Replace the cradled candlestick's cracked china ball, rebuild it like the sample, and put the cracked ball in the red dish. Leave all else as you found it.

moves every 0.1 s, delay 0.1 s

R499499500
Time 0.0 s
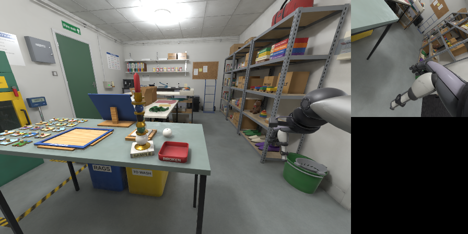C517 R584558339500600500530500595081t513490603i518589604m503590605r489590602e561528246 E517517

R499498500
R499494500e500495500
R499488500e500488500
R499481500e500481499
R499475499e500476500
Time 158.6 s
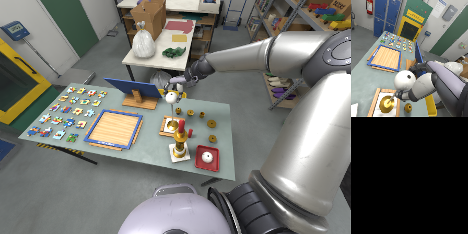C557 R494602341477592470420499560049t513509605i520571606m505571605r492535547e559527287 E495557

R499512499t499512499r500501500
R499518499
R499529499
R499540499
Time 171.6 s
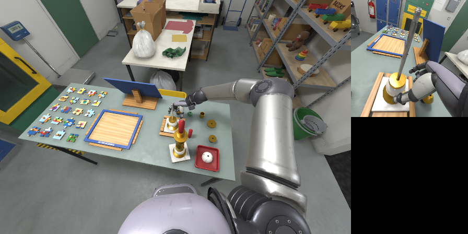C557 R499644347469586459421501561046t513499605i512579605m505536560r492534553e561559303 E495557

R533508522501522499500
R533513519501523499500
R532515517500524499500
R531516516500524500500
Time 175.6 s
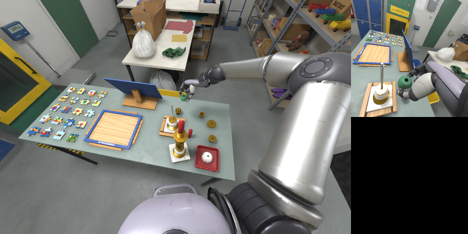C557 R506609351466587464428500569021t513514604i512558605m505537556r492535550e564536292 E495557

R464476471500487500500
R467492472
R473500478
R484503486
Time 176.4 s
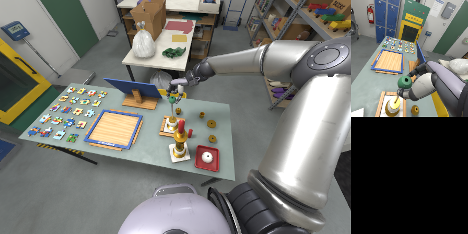C557 R494605341470587460420500560021t513514604i512558605m505537556r492535550e560531290 E495557

hold
R498500499500500499500
R497501500500500498500
R497504500
R498507500t499506500r500501499
R499511499
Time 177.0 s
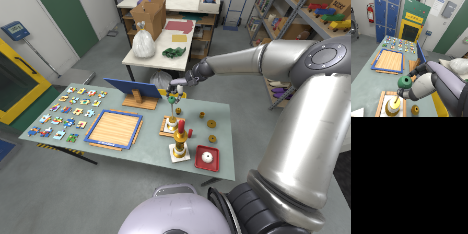C557 R494605341471587460420501560021t513514604i512558605m505537556r492535550e559531291 E495557

R499516499
R499526499
R499535499
R499544499
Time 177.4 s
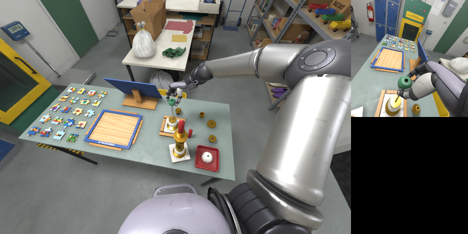C557 R494611341471587460420501560021t512514605i512558605m505537556r492536549e559535294 E495557

R499549499
R499551499
R499551499
R500548499t501507499
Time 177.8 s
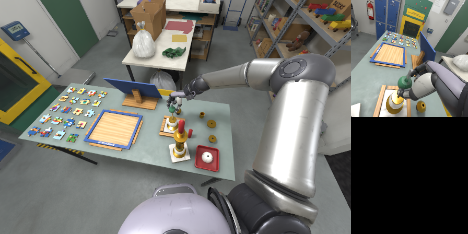C557 R493627341471587460420501560021t512514605i512558605m505537556r492536549e560546299 E495557

R499543499
R499533499
R499522499
R499511499
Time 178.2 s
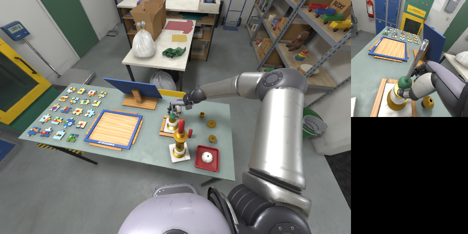C557 R494640341471587460420501560020t512514605i512558605m505537556r492536549e559554302 E495557

hold
hold
R499500499
hold
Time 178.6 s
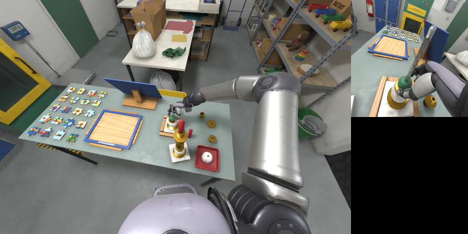C557 R494642341471587460420501560020t512514605i512558605m505537556r492536549e559555303 E495557

hold
R499500499500499500500t500503500i500497500
R499500499500498500500t499500500i500499500
R499499499500497500500t500498500i500501500
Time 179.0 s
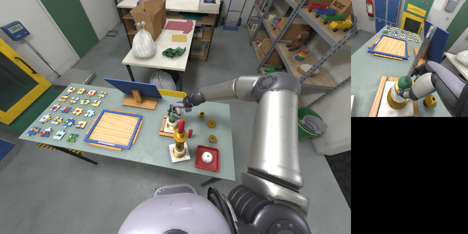C557 R494642341471587460420501560021t512514605i512559606m505537556r492536549e559555303 E495557

R499499499500497500500t500497500i500503500
R499499499500497500500t500496500i500504500
R500499500500497500500t500493500i500510500m500500502r500499502
R503496504t500486500i500517500m500500504r500499504
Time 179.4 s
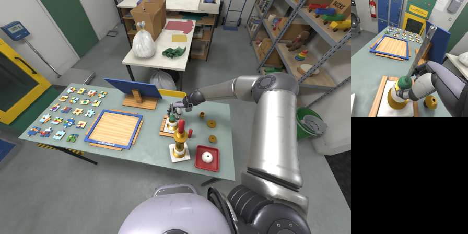C557 R494642341473587459418501557026t512511605i512562606m505537556r492536549e559556303 E495557

R508493510500501500500t501486500i501518500m500500505
R516489523500504500500t501491499r500499504
R522488535500508500500m500500502
R524499546500512500500m500500501
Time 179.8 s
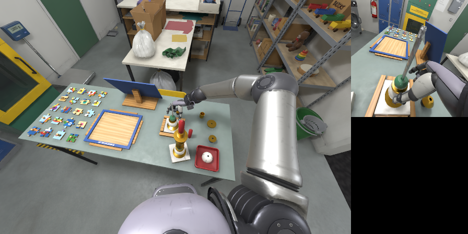C557 R497640346472587459419501558049t513497605i513581606m505537561r492534554e559556303 E495557

R522513552500515500500m500500501
R517527552500517500500
R512533546500516501500
R506532531501512501500
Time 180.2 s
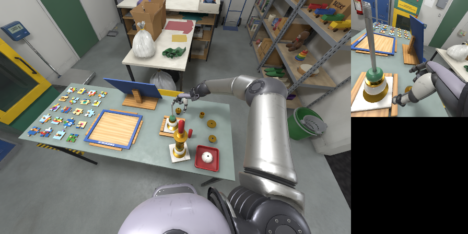C557 R504644362466587464429501570049t513497604i513581606m505537562r492534555e555566306 E495557

R501528516501508500500
R498518505
hold
hold
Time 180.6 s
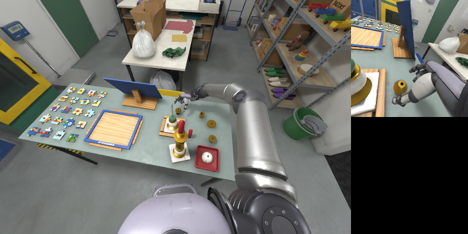C557 R504653368462587467435501576049t513497604i513581606m505537562r492534555e553574307 E495557

hold
hold
R497513497t500506500i500497499
R496525496t500514500i500490499
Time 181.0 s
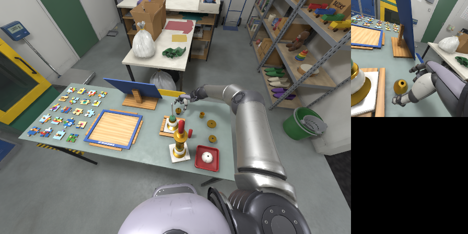C557 R504653368462587467436501577049t513497604i513581606m505537562r492534555e553574307 E495557

R496525496t500514500i500490499
Rt500513500i500488500
Rt500511500i500487500
R499501498t500510500i500487500
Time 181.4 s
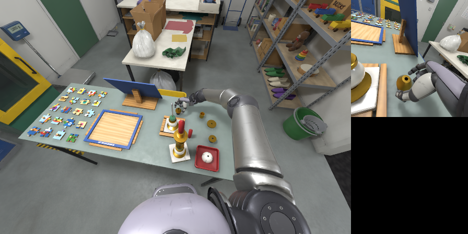C557 R503660367462587467436501577028t513512604i513569605m505537562r492534555e551580307 E495557

Rt500505500i500496500
Rt500500499
Rt501504499i501494499m500500497r500500498
R499499499t500505499i501492499
R499493499t500509499i501490498r500500497
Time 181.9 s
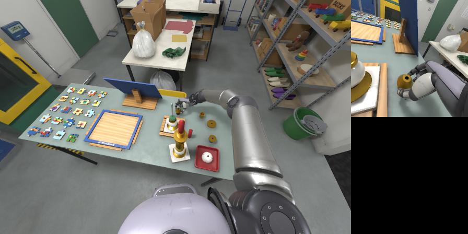C557 R503660367462587468436501577023t513515604i513564605m505537561r492534554e551580307 E495557

R499485499m500500497
R499470498t501510499r500500498
R498456497500499500500m500500497r500500498
R497442493500497500500m500500497r500500498
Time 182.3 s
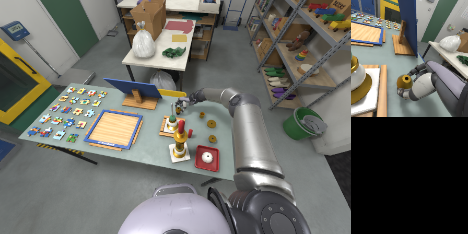C557 R503655367462587468436501577022t512515604i513562605m505537557r492534552e553573307 E495557

R495434488500495500500r500500498
R494430483500493500500e507443489
R492428479500491500500i501491499m500500498r500501498
R491428477500489500500
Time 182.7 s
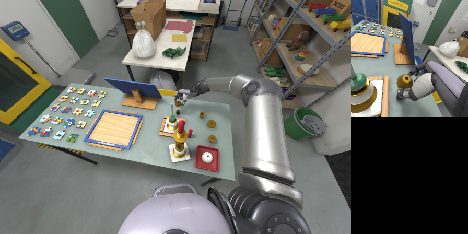C557 R502635363464587466432500573022t513515604i513563605m505537555r492534549e556555304 E495557

R491429475499489500500
R490432473499489500500
R489438470499490500500m500501499r499501499
R487455463500492500500
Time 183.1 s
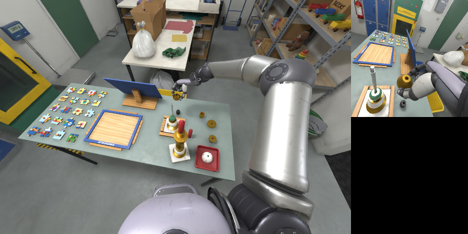C557 R499613356468587462424501565022t513515604i513563605m505537553r492535548e557540297 E495557

R486475458
R487493461
R490503470
R493505482
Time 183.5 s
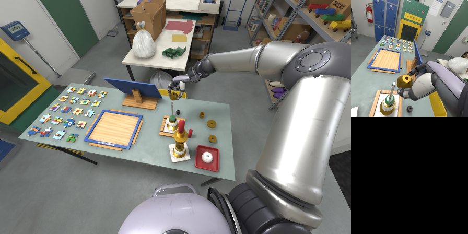C557 R495605344470587460420500561022t513515604i513563605m505538552r491536547e560533292 E495557

hold
hold
hold
R499499498
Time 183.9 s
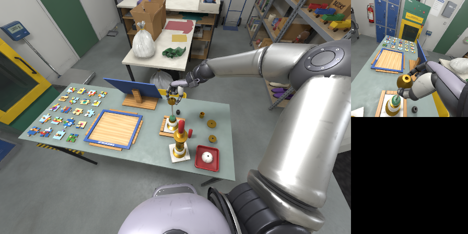C557 R494607341470587460420500560022t513515604i513563605m505538552r491536547e560533291 E495557

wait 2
R499500500499500500500
R499501500
R499504500
R499507499
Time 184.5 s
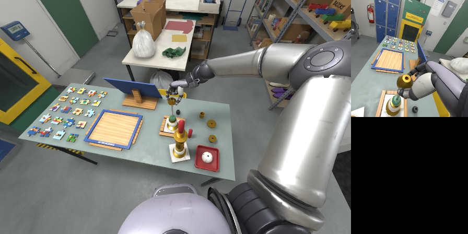C557 R494607341470586459420501560022t513515604i513563605m505538552r491536547e560533292 E495557

R499512499
R499517499
R499527499
R499537499
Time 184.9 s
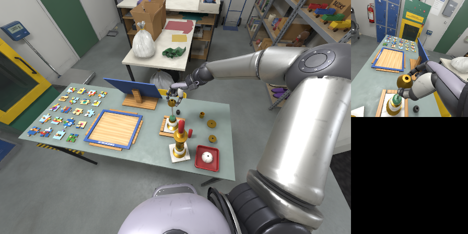C557 R494611341470586459420501560022t513516604i513563605m505538552r491536547e561536294 E495557

R499546499
R499550499
R499548499
R499544499
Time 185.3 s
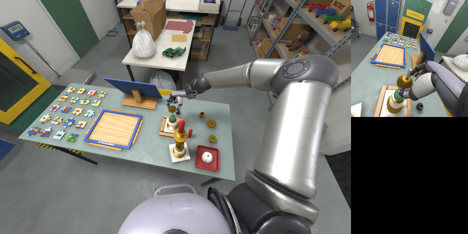C557 R494626341470586459420501560022t513516604i513563605m505538552r491536547e561546299 E495557

R499533498500500499500
R500523498
R499512499
R499505499500500500500
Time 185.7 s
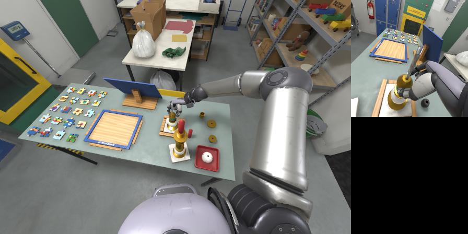C557 R494637341471586459420502560022t513515604i513563605m505538552r491536547e560552301 E495557

R499501499
hold
hold
R499500499500499500500t501505499i500495499
R499500499500498500500t499500500i500499500
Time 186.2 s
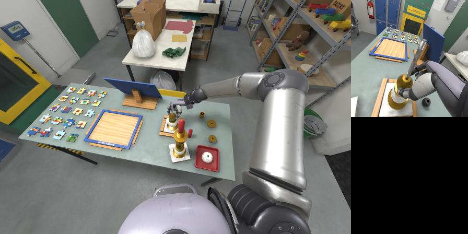C557 R494638341471586459420502560022t513515604i513563605m505538552r491536547e561552302 E495557

R499500499500497500500t500498500i500502500
R499499499500497500500t500497500i500503500
R499499499500497500500t500496500i500504500
R499499500500497500500t500493500i500507500m500499502r500499502
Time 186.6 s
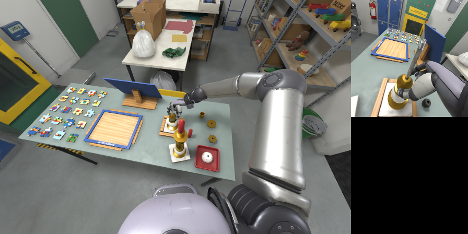C557 R494637341472586458418501557027t513513604i513566605m505538552r491536547e560553302 E495557

R502497503t500490500i500510500m500499506r500499504
R507494509500500500500t500492500m500499507r500499504
R514490519500503500500m500499506r500499505
R520489529500506500500i500501500m500500504r501499504
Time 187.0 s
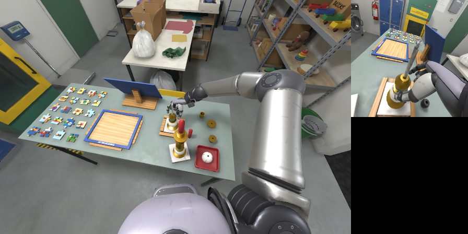C557 R496636343472586457418501557040t513504605i513575605m505536559r491534552e560553302 E495557

R520500536501509500500m500500503r501499504
R518516540501511500500
R514532543501513500500r500500501
R511542543501514500500
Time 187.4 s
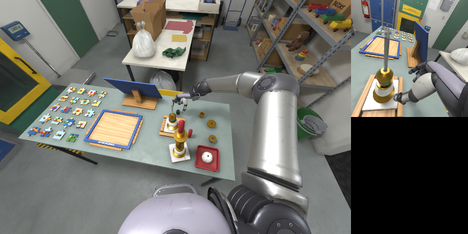C557 R502639356467586461424501565041t513503604i513575605m505536562r492533555e559559304 E495557

R507547539501514500500
R504548531502513500500
R500540519
R498531508
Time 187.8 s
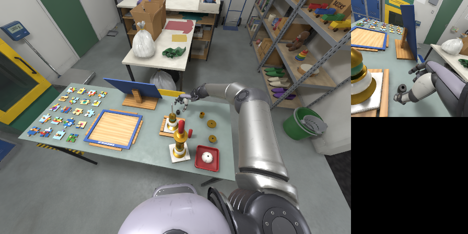C557 R504654367462586466434500575041t513503604i513575605m505536562r492533555e553575307 E495557

R497518502501503500500
hold
hold
hold
